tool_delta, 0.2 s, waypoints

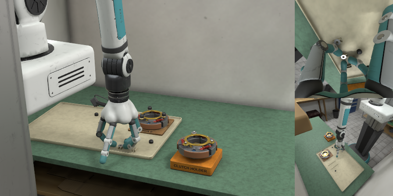R -93 657 1290, 0 100 0, 100 0 -6, 23, tips 0 -20 133, 113 -36 129, 11 16 133, -11 16 133, -112 -37 129. Base. Camera 667, -1 37 93, 100 2 0

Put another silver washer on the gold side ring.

R500500500500500500491t500505500i499500500m497496500r503496500l500500500
